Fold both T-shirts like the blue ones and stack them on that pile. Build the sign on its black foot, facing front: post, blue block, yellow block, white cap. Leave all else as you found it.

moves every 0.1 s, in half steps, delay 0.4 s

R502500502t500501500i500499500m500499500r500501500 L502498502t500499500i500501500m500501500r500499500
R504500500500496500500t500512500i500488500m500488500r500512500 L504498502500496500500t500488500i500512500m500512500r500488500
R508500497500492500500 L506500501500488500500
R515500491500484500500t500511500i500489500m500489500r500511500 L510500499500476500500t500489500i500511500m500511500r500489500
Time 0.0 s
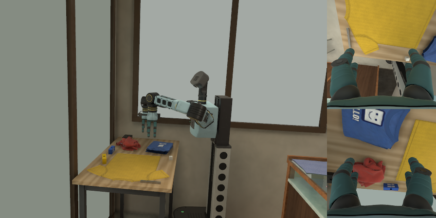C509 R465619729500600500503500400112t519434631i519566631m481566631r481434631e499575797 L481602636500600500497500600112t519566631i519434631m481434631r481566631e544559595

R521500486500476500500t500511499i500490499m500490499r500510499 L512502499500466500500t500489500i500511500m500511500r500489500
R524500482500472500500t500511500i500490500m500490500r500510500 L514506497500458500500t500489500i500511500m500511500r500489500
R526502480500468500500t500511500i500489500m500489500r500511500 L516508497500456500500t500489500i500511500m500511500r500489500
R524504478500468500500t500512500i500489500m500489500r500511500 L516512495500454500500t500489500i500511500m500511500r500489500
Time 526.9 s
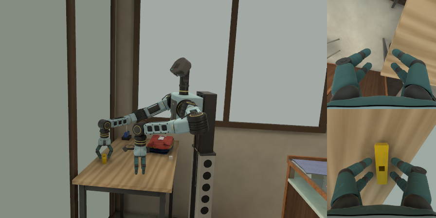C509 R399654664500600500403500476039t518473631i519528631m481528631r481472631e456592716 L468634566500600500485500599045t518530631i519469631m481469631r481531631e538563538

hold
Rt500504500i500496500m500496500r500504500
hold
Rt500504500m500496500r500504500
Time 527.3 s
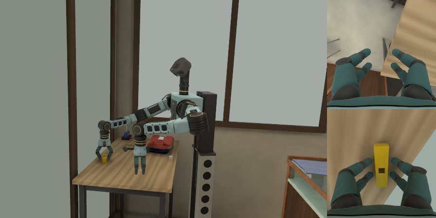C509 R399656664500600500403500476039t518473631i519528631m481528631r481472631e456592715 L468634566500600500485500599045t518530631i519469631m481469631r481531631e538563538

Rt500504500i500496500m500496500r500504500
Rt500504500i500496500m500496500r500504500
Rt500504500m500496500r500504500
Rt500504500i500496500m500496500r500504500
Rt500504500m500496500r500504500
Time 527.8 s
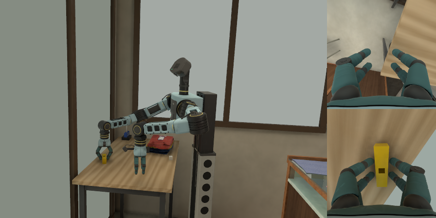C509 R399656664500600500403500476030t518477631i519524631m481524631r481476631e456592715 L468634566500600500485500599045t518530631i519469631m481469631r481531631e538563538

Rt500499500i500501500m500501500r500504500
Rt500506498i500490497m500490497r500510497
Rt500516493i500475489m500475489r500524489
Rt500524488i500464480m500463479r500534480
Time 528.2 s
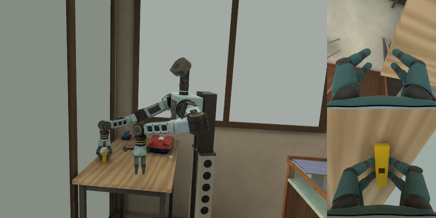C509 R399656664500600500403500476023t518481631i519521631m481520631r481480631e456592715 L468634566500600500485500599045t518530631i519469631m481469631r481531631e538563538

Rt500524488i500464480m500463479r500535479
hold
Rm500464479
hold
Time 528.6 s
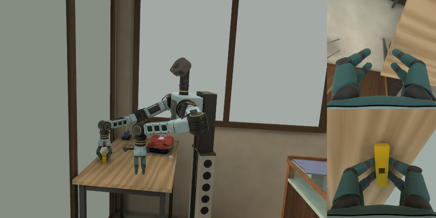C509 R399656664500600500403500476019t518483630i519519630m481519630r481483630e456592715 L468634566500600500485500599045t518530631i519469631m481469631r481531631e538563538

hold
R502476504
R503452510
R506424529500504500500
R510410553500510502500
R515412584502514502500
R517422606502514500500e505492605
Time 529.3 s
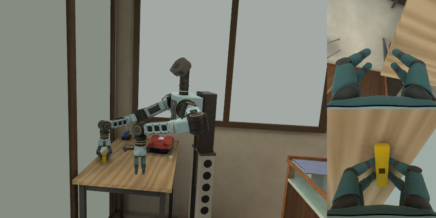C509 R399653664500600500403500476019t518483630i519519630m481519630r481483630e456592716 L468634566500600500485500599045t518530631i519469631m481469631r481531631e538563538

R520434620502514500500e511492609
R521442628502514498500e519490610
R523450632502512498500
R523454634502512498500
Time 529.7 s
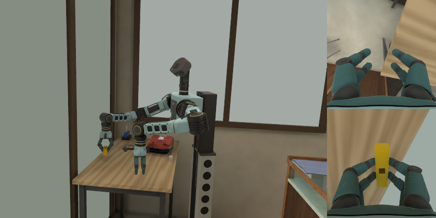C509 R401641674499600500402499482019t518483630i519519630m481519630r481483630e455591729 L468634566500600500485500599045t518530631i519469631m481469631r481531631e538563538

R523458634502512498500
R522460636500512498500
R522464636500510498500
R522468638500510500500
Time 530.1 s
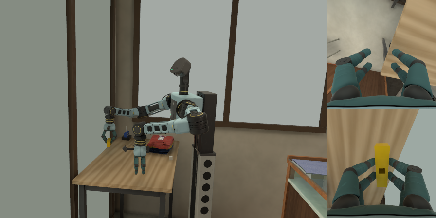C509 R403632694499600501401499488019t518483630i519519630m481519630r481483630e458590746 L468634566500600500485500599045t518530631i519469631m481469631r481531631e538563538

R524472639500510500500
R524474639502510500500
R522476638502510498500
R522478638502510498500
